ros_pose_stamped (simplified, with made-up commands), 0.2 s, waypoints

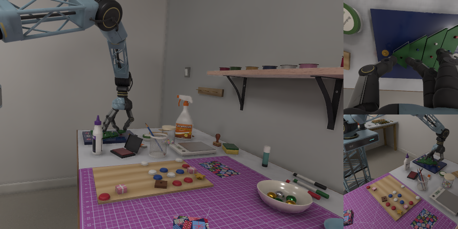R 676 522 63, 0 -1 -100, -100 6 0, 21, tips 0 -22 176, 30 98 175, 0 22 178, -30 94 176. Camera 329 -695 344, 48 86 -15, 88 -48 7
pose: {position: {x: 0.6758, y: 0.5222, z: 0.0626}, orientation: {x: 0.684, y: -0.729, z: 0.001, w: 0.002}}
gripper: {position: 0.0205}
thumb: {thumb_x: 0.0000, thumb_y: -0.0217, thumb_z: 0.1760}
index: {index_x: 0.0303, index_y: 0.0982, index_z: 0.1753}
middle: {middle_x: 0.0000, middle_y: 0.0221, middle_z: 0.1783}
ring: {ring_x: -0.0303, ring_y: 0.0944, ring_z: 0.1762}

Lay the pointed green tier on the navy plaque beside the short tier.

pose: {position: {x: 0.6752, y: 0.5217, z: 0.0563}, orientation: {x: 0.685, y: -0.729, z: 0.002, w: 0.002}}
gripper: {position: 0.0057}
thumb: {thumb_x: 0.0000, thumb_y: -0.0117, thumb_z: 0.1722}
index: {index_x: 0.0303, index_y: 0.0980, index_z: 0.1754}
middle: {middle_x: 0.0000, middle_y: 0.0053, middle_z: 0.1723}
ring: {ring_x: -0.0303, ring_y: 0.0943, ring_z: 0.1763}
